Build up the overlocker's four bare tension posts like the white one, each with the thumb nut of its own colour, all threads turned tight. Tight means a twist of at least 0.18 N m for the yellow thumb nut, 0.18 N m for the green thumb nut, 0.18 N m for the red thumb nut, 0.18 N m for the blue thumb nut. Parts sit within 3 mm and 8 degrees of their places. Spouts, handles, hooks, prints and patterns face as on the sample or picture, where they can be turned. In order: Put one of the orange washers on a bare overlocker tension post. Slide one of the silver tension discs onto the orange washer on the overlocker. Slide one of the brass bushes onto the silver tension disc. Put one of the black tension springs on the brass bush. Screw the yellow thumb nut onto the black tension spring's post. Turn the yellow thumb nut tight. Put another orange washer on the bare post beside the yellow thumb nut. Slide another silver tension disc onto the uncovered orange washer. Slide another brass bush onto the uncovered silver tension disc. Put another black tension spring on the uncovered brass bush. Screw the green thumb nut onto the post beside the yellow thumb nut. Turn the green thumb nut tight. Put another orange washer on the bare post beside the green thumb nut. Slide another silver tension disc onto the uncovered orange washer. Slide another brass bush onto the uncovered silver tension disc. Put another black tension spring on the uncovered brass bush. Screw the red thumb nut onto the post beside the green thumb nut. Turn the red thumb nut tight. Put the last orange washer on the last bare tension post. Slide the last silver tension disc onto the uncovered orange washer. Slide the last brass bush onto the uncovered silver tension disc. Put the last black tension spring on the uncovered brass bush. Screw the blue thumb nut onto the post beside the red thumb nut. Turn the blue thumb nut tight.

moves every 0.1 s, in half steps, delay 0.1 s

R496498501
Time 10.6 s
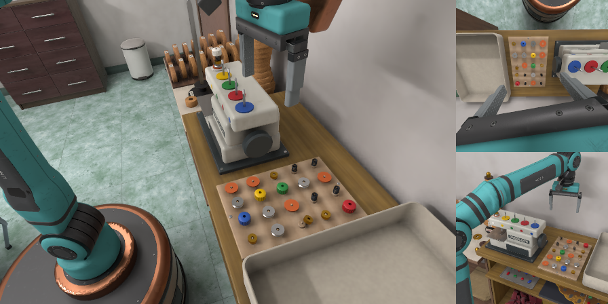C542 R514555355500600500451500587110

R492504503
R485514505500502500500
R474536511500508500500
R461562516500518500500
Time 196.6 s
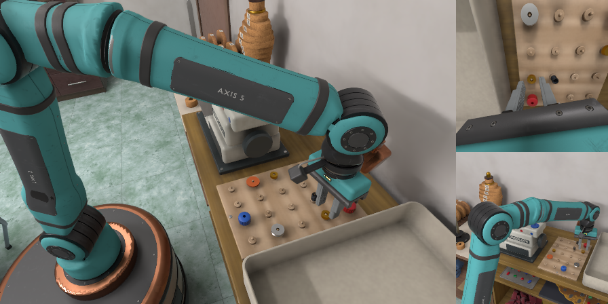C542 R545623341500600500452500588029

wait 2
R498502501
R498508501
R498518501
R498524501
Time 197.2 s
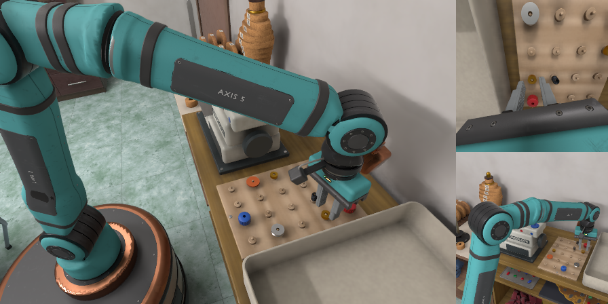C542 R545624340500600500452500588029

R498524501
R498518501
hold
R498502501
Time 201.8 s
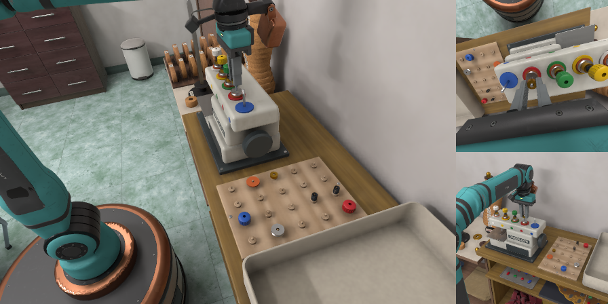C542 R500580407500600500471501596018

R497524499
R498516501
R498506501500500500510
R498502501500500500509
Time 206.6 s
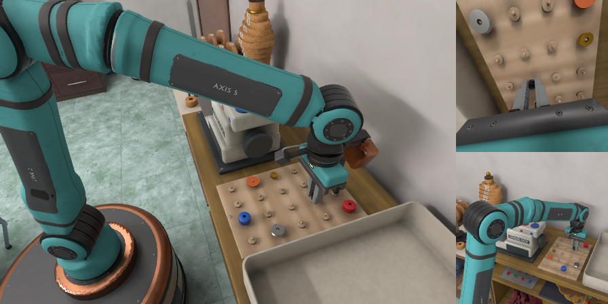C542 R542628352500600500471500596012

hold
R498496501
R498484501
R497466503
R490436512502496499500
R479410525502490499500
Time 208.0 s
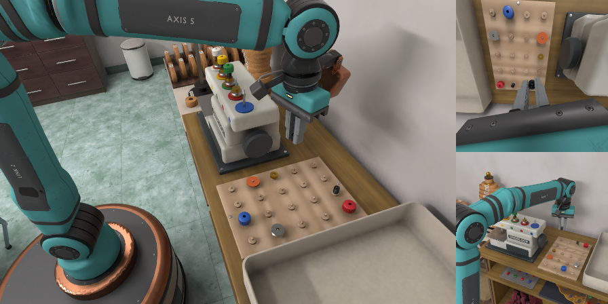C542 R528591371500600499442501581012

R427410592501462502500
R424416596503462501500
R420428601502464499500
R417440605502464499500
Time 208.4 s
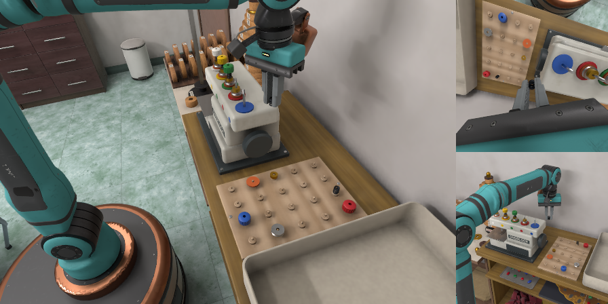C542 R516577386500600500426500567012

R417462605500468500500
R423482598501472502500
R440504575501482502500
R458516549
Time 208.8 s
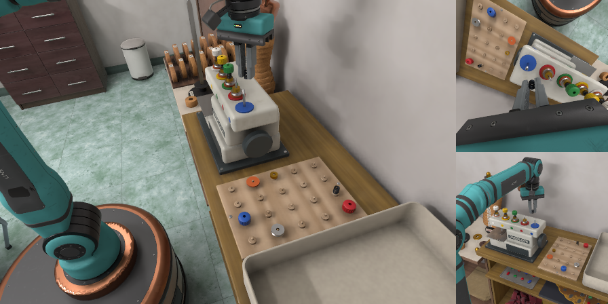C542 R504571402500600499415501553012

R477516525
R489510510
hold
hold
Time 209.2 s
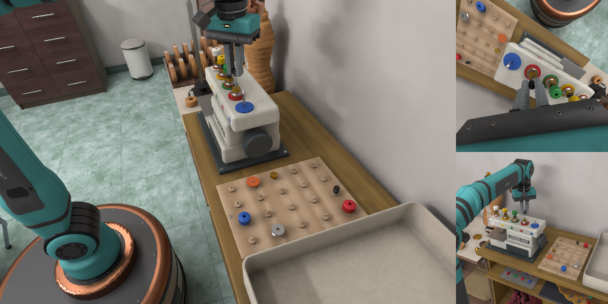C542 R500573406500600500414500551012

R498498501
hold
R498500501
R497504499
R497508499
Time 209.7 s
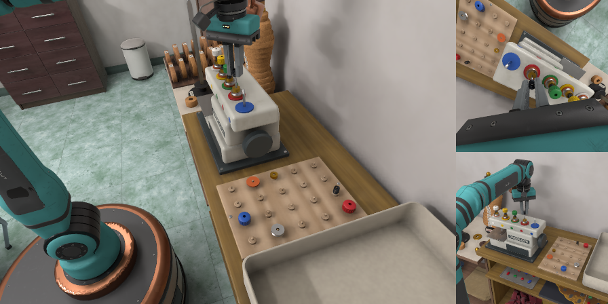C542 R500574407500600500414500551012

R499510498
R500516500
R498526501
R497532499
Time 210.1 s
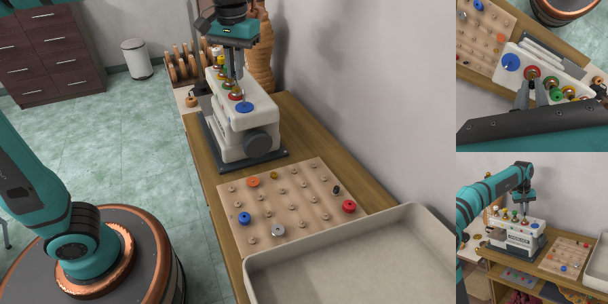C542 R500577407500600500414500551012

R497530499
R497522499
hold
R498504501500498500510
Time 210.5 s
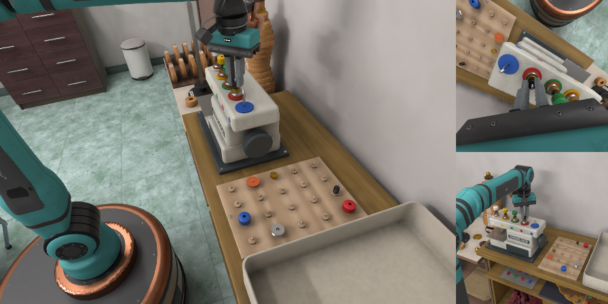C542 R500581406500600500414500551012

R498500501500498500509
hold
hold
R497498499
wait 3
R497486499
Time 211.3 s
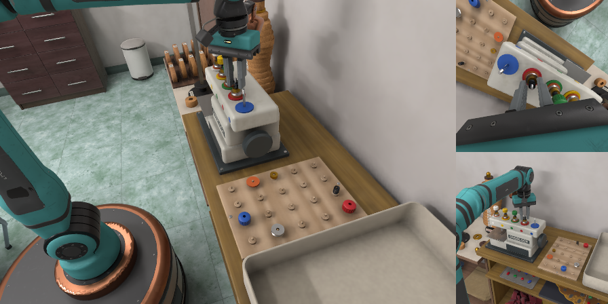C542 R500581406500600500413500550021

R499470498
R504450492
R515438482500498500500
R536446459500488500500
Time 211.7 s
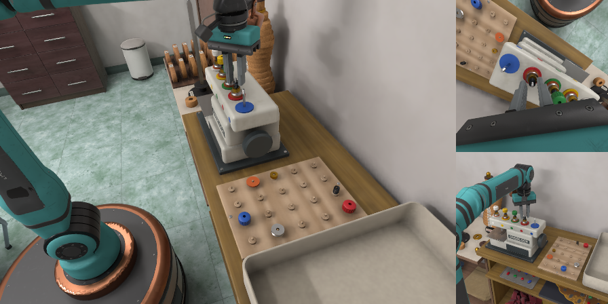C542 R501576406500600500413500550021

R560462436500478500514
R578488416500466500500
R589510404500460500500
R590528402499454498500
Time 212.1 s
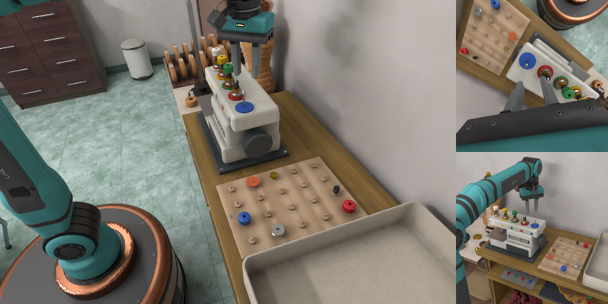C542 R510571396500600500408500539035

R590542402499452498500
R587552405499452498500
R586560407500452500500
R582566409498452501500
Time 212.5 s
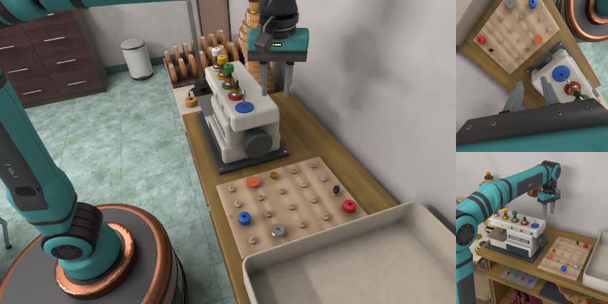C542 R525578381500600501401500513035

R581572411497450499500
R579576414499450498500
R576580417499452498500
R573584420500452500500
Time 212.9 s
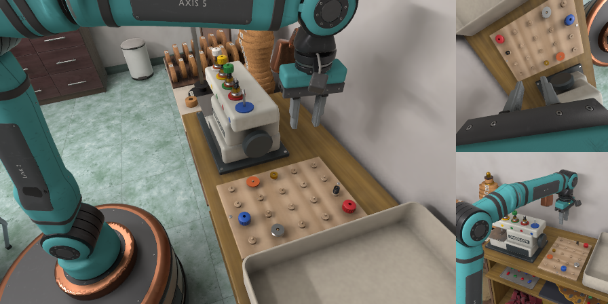C542 R538590366500600500401500485035

R572588423499452498500
R568594424499452498500
R565598428497452499500
R559598434497458499500
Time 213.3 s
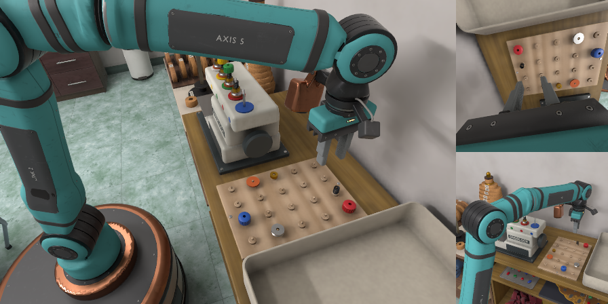C542 R550605354500600501409500460035

R551594446498468501500
R533578462500480500500
R520558478
R507532491499494498500
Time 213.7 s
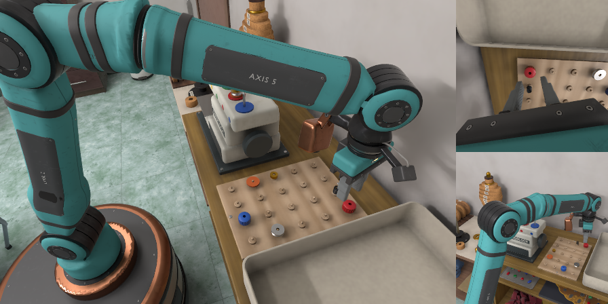C542 R558620345499600500417500444035

hold
hold
hold
hold
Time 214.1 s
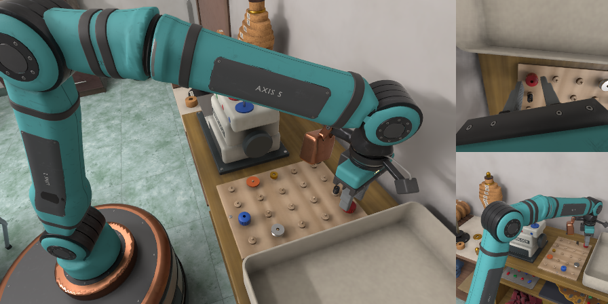C542 R559623345500600500418500443035

R498502501
R498508501
R498516501
R496522501
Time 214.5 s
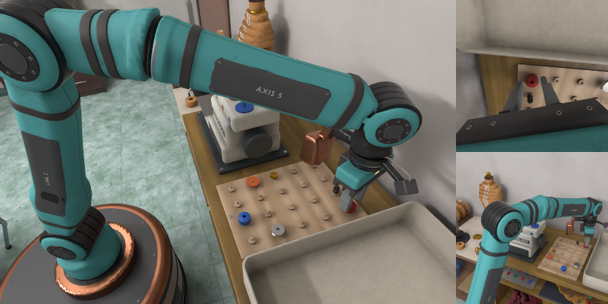C542 R559624345500600500418500443035

R496520501
R496516501
R498508501
hold
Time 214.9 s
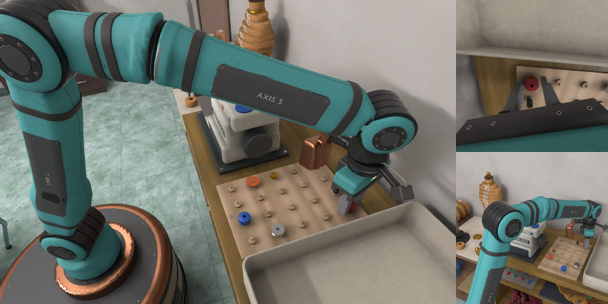C542 R559628345500600500418500443035

hold
R498498501500500500465
hold
hold
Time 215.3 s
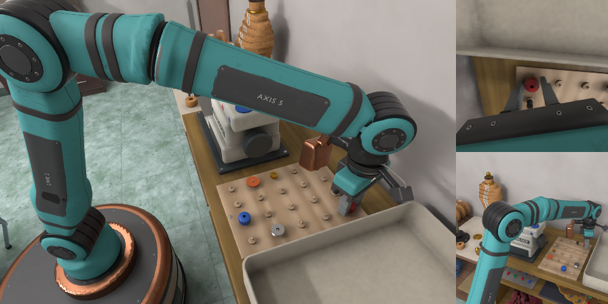C542 R559628345500600500418500443025

R498496501
R498494501
R498482501
R495464504
R487434511500494500500
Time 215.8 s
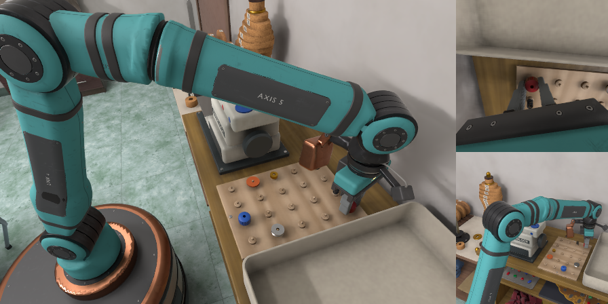C542 R559626345500600500418500443025

R475408524500486500500
R459392540500474500500
R444386556500464500500
R433388569500456500500
